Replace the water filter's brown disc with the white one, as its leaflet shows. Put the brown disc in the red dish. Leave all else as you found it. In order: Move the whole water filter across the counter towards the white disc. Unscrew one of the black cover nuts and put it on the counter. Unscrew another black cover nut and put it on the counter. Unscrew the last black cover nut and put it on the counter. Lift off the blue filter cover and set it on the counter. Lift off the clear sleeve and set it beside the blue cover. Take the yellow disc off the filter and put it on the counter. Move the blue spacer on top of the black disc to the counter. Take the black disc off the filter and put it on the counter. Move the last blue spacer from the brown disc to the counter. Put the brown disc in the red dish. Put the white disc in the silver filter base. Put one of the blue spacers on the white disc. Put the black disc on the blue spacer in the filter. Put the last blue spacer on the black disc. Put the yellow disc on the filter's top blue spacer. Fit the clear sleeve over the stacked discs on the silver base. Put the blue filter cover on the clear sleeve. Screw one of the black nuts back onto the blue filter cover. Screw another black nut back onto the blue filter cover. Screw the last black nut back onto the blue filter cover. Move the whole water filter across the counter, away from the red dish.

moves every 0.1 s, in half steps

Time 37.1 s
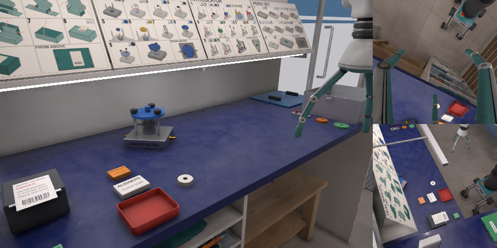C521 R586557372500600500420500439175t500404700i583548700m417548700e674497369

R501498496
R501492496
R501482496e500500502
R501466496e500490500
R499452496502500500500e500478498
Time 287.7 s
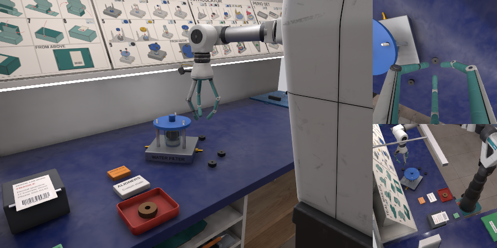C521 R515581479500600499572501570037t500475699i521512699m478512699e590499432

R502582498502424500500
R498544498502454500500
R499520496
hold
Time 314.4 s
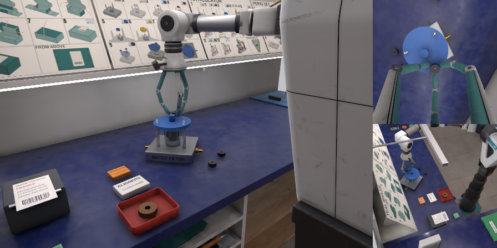C521 R490568462500600500457500590035t500476699i521512700m480512700e574495432

R499498496500424500500
hold
R500496498500492500500
hold
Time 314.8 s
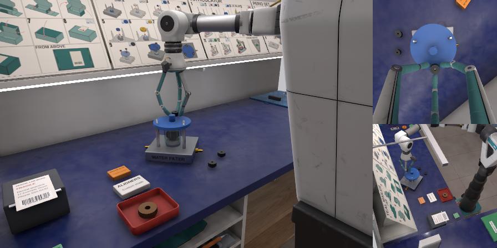C521 R490568462500600500430500571035t500476699i521512700m480512700e574495432

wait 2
R499498496
hold
R499502496
hold
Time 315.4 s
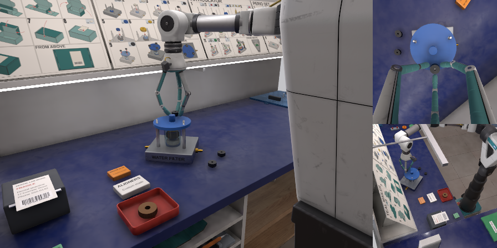C521 R490568462500600500430500571035t500476699i521512700m480512700e574495432

hold
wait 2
R499496496500502500500t500504501i495497500m505497500
R499496496500504500500
R499496496500508500500t500505500i495497500m505497500
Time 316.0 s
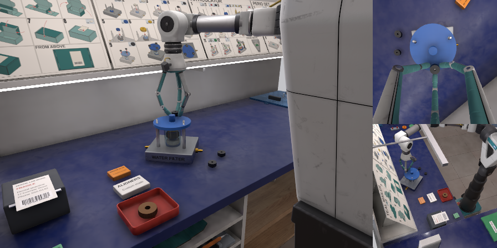C521 R490569462500600500431500572027t500479700i517510700m483510700e574495432

R501498496500510500500t500506500i495497500m505497500
R500498498500512500500t500506500i499500500m501499500
R500498498500512500500t500504499i494497498m506496498
R500498498500536500500t500509496i487493495m512492495
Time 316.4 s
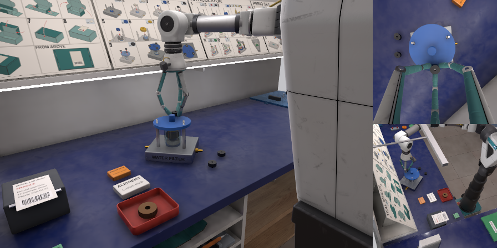C521 R490568462500600500435500576024t500482701i516509700m485510700e574495432

R498498498502578500500t500514494i480490492m518489492
R499498496502616500500
R501496496502636500500m517489493e502500500
R500496498500642500500i481492493
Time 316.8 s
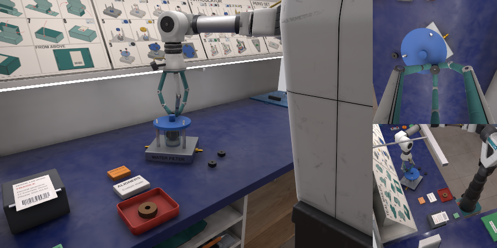C521 R490569462500600500486500599021t500483699i516507699m486509699e574496432

R500496498500644500500i480492493
R500496498500644500500
R500496498500644500500
R500496498500644500500
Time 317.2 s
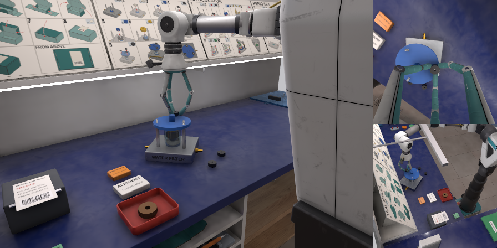C521 R490569462500600500566500575021t500483699i515507699m486509699e574496432

R501496496500644500500i480494493
R501496496500644500500
R501496496500644500500
R501496496500644498500
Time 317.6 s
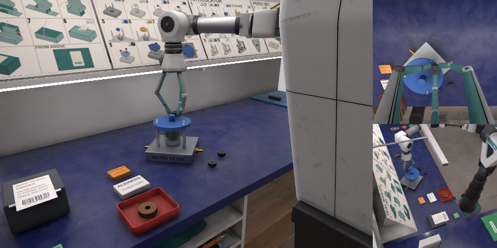C521 R490569462500600500600500499021t500483699i515508699m486509699e574497432

R501496496500644498500
R499496496500642498500e496498499
R501496496500642500500
R501496496502644500500
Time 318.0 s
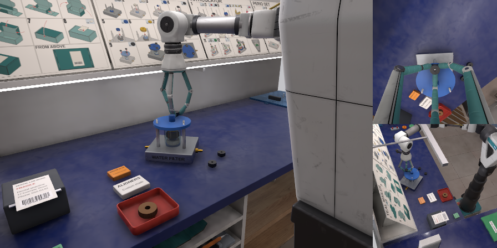C521 R490569462500600500565500424021t500483699i515508699m486509699e574497432

R501496496500644500500
R499496496500644500500
R499496496500644500500
R499496496500644500500
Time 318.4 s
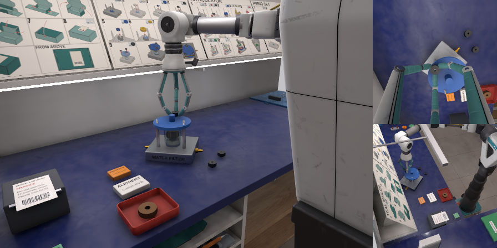C521 R490569462500600500485500401021t500483699i515508699m485509699e574498432

R499496496500644500500
R498496498500644500500
R498496498500644498500
R498496498500642498500
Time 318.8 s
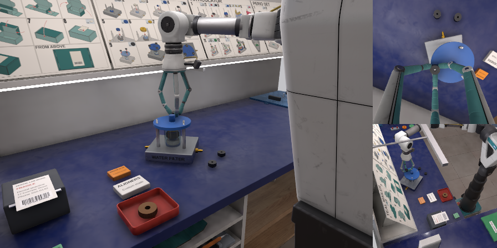C521 R490569462500600500415500447021t500483699i515508699m486509699e574499432

R498496498500642500500
R498496498502618500500t500512497i480494493m518488493
R500496498502574500500
hold
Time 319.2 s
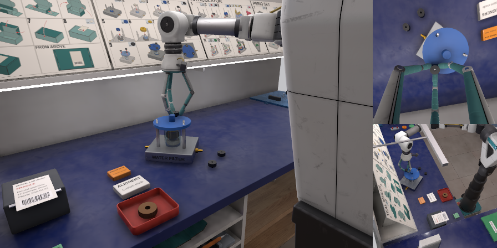C521 R490569462500600500401500515021t500483699i515508699m486509699e574499432

hold
hold
hold
R500496498500498500500t500506498i489497497m509494497
R500496498500494500500t500499500i500500501m500500501
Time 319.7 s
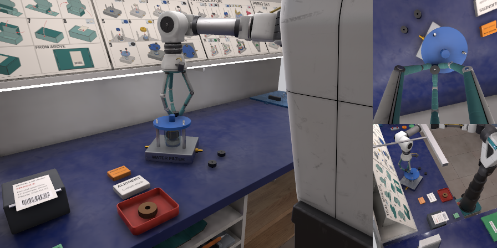C521 R490569462500600500402500518022t500482699i515508700m485509700e574500432

R500496498500484500500i501500500m499500500
R500498498500470500500t500499500i501501500m499501500
R500498498500442500500t500498500i501501499m498501499
R498498498500406500500t500498500i502501500
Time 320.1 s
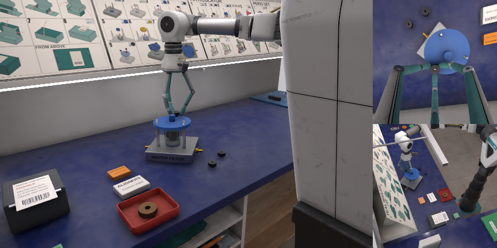C521 R490569462500600500400500496027t500480700i517510700m483510700e574499432

R499498496500376500500t500496500i504502500m496502500
R499498496500360500500i503502500
R501498496500356500500
R501496496500356500500
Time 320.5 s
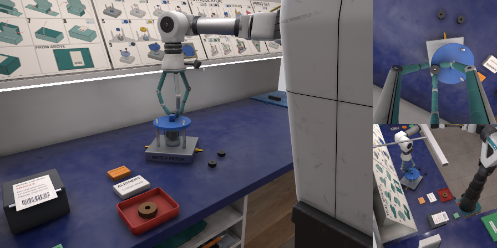C521 R490569462500600500435500424034t500476700i520512700m480512700e574499432

R501496496500356500500
R499496496502356500500
R498498498502354500500
R500498498500354500500
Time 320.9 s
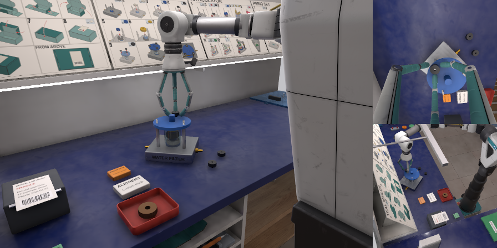C521 R490569462500600500515500401034t500476700i521512700m480512700e574498432

R500498498500354500500
R499496496500356500500
R499496496500356500500
R501496496500356500500
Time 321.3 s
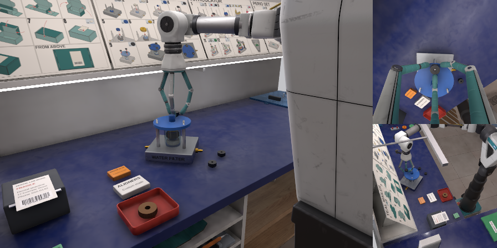C521 R490569462500600500585500447034t500476700i521512700m480512700e574497432

R501498496500356500500
R501498496500356500500
R501498496500354500500
R499496496500354500500
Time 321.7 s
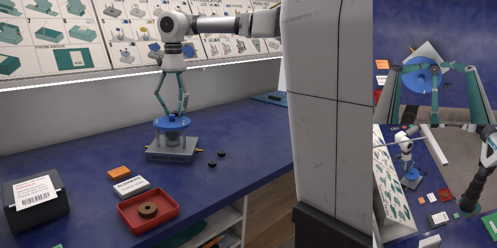C521 R490569462500600500595500531034t500476700i521512700m480512700e574496432

R498496498500354500500
R498496498500356500500
R500498498500356500500
R501498496500356500500
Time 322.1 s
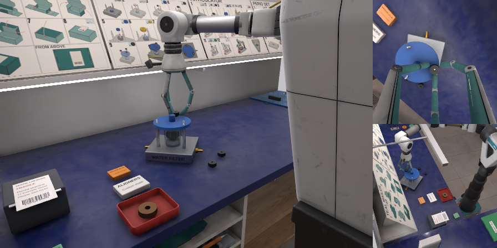C521 R490569462500600500538500592034t500476700i521512700m480512700e574496432

R501498496500354500500
R501496496500354500500
R499496496500356500500
R498498498500356500500
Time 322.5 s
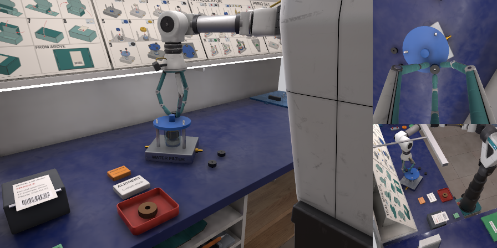C521 R490569462500600500455500589034t500476700i521512700m480512700e574495432

R499498496500382500500
R501498496500426500500
R501496496
hold
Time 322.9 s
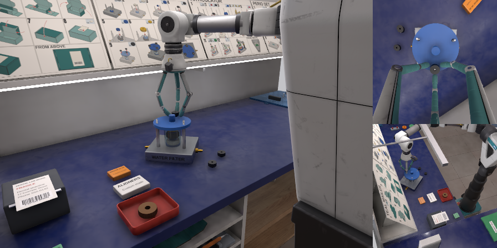C521 R490569462500600500421500562034t500476700i521512700m480512700e575495432

hold
hold
R499498496500502500500t500505500i495497500m505497500
R499498496500504500500
R499498496500508500500t500505500i495497500m505497500
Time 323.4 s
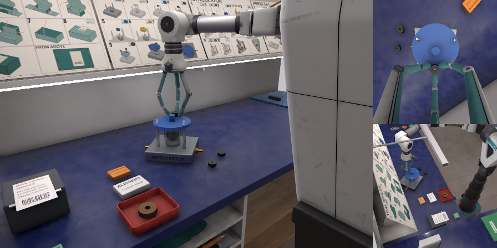C521 R490569462500600500422500563026t500481700i516509700m483510700e574495432

R500498498500510500500t500505500i495497500m501500500
R500498498500512500500t500501500i495497500
R500498498500512500500t500505498i493496497m507496497
R500498498500538500500t500509496i488494495m513492495
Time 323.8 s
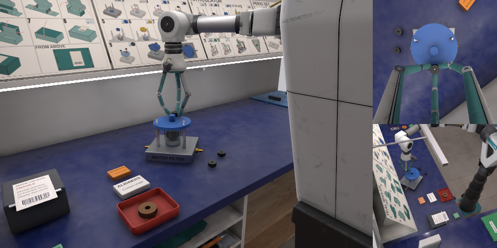C521 R490569462500600500427500568023t500482700i516508700m485509699e574495432

R501498496500580500500t500509497m511492496
R499496496500620500500t500510497i486494495m512492496e500494500
R499496496500640500500
R498496498500646500500
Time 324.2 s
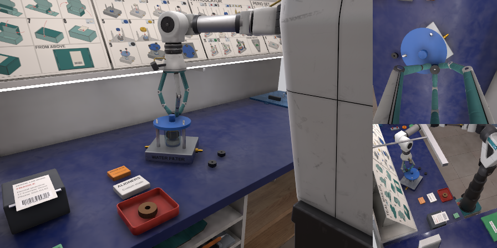C521 R490569462500600500476500597022t500482699i515508700m485509699e574495432

R498496498500646500500t500511497i485492494m514492495
R498496498500646500500t500512496i483491493m515491494
R501496496500646500500t500514496i482490493m517490494
R501496496500646500500
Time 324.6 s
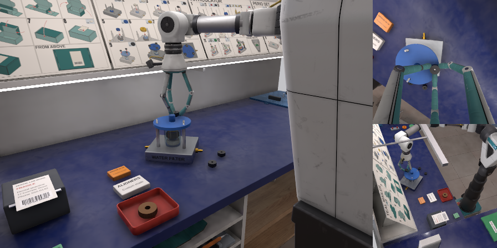C521 R490569462500600500567500574021t500483699i515508699m485508699e574495432

R501496496500646500500
R498496498500648500500t500513496
R498496498500648498500
R498496498500648498500
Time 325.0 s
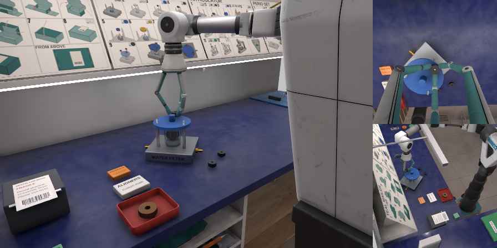C521 R490569462500600500600500496021t500483699i515508699m485508699e574496432

R500496498500646500500
R500496498502646500500
R501496496502646500500
R501496496500648498500
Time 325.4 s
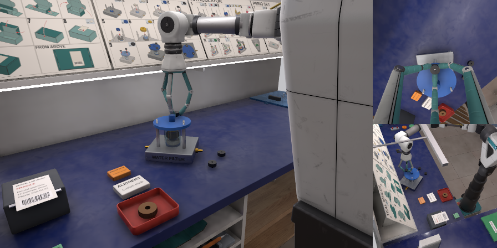C521 R490569462500600500561500421021t500483699i515508699m485509699e574497432

R501496496500648500500
R500496498500648500500t500511497i484492494m515492495
R501496496500646500500t500509498i487494495m512493496
R501496496500646500500i486494495m511492496
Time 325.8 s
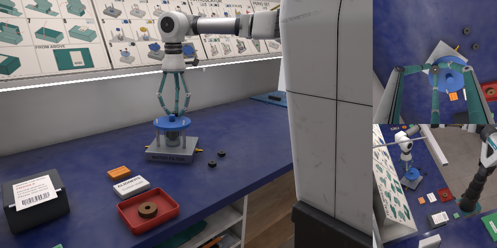C521 R490569462500600500478500402022t500483699i516506699m487511699e574498432

R501496496500646500500i485496495m510490496
R498496498500646500500i484500495m509486495
R498496498500648500500i483502495m507484495
R496496497500648500500t500509497i481503495m508481495
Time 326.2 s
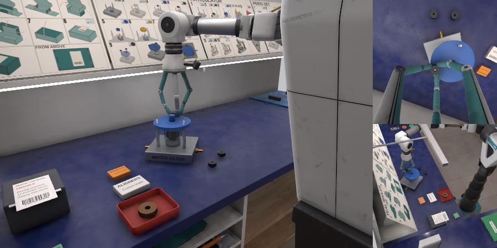C521 R490569462500600500411500454021t500484699i517502699m488514699e574499432

R496496497500648500500t500510496i478504494m509479494
R500498498500454500500i478506494m508478494
hold
Ri479508495
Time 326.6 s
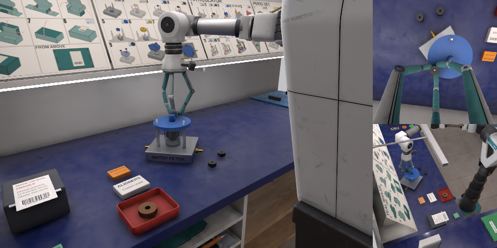C521 R490569462500600500408500460021t500483698i515504699m485511699e574499432

R500498500
hold
Rt500505499i491501498m507491497
R498498502500494500500t500499500i501499500m501501500
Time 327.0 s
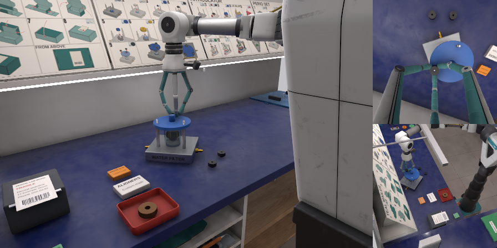C521 R490569462500600500416500446021t500484698i514506699m483509700e575499432

R498496502500494500500i501500500m500501500
R498498500500494500500t500498500i501500500m499501500
R498496498t500498500i500501499m498501500
R501494496t500497500i501501499m497502500
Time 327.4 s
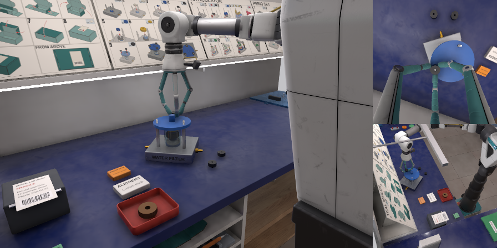C521 R490569462500600500417499444027t500481699i518506699m482511700e574499432

R501482496t500495501i505505500m496502500
R501464496t500495501i506507500
R506448489500490500500i504505501
R517440477500476500500t500498500i501502500
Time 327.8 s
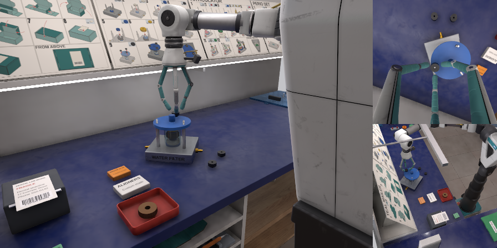C521 R490565462500600500418499443037t500476699i523513699m478513700e575497432

R532448459502450500500
R547466442502420498500i499500500
R558484427500394498500
R561496422498382498500
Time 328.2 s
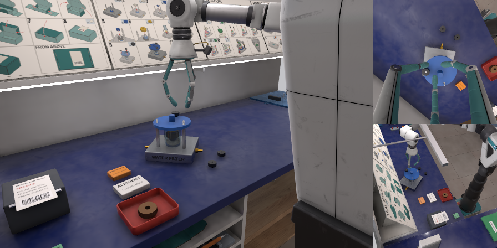C521 R499558452500600501456501410038t500475699i522513699m478513700e584495433

R564500420498376500500
R563500422498376500500
R563506422500376500500
R561518422500376498500
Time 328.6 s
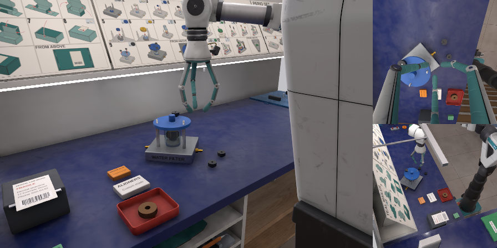C521 R510559439499600501528501404038t500475699i522513699m478513700e597495432

R556534427498374498500
R548550436498374498500e557512488
R538566448498376498500
R530580461498376500500
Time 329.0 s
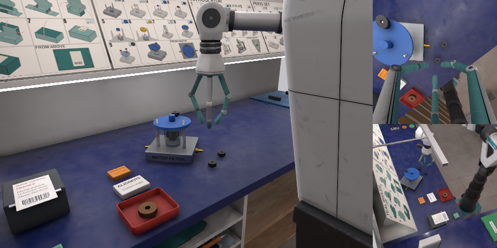C521 R518568429500600500586500449038t500475699i522513699m478513700e606497430

R519588473500376500500
R509594485500378500500
R503588492500392500500
R501576496500416500500
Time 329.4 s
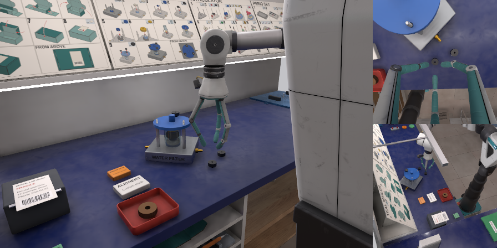C521 R520584427500600500599500515038t500475699i522513699m478513700e608503429

R501554496500446500500
R501528496
R499510496
R498500498
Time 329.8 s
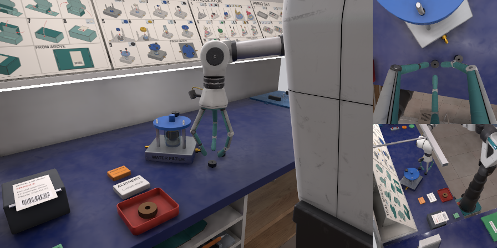C521 R520590426500600500595500532038t500475699i522513699m478513700e608505428

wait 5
R500496500
hold
hold
hold
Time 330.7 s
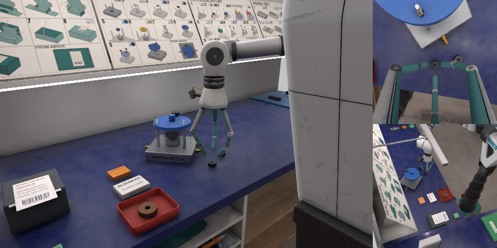C521 R520590427500600500595500532038t500475699i522513699m478513700e608505428

R500518498
R500538498
R501552496
R501548496e498514498
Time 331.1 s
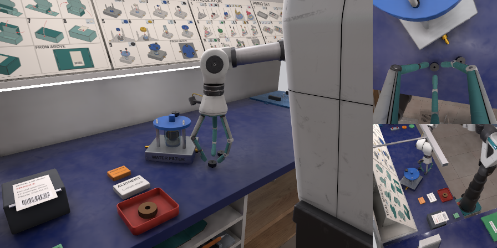C521 R520596427500600500595500532038t500475699i522513699m478513700e607508428

R501532496
hold
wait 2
Rt500502500i498499500m503498500
Rt500505500i496498500m505497500
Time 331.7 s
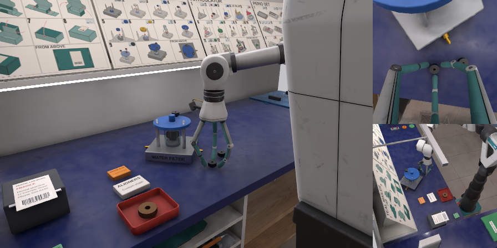C521 R520599427500600500595500532037t500475699i522513699m479513700e607508428

Ri496498500
Rt500505500i496498500m505497500
Rt500504500i496497500m503498500
Rt500504499i496497499m505497498
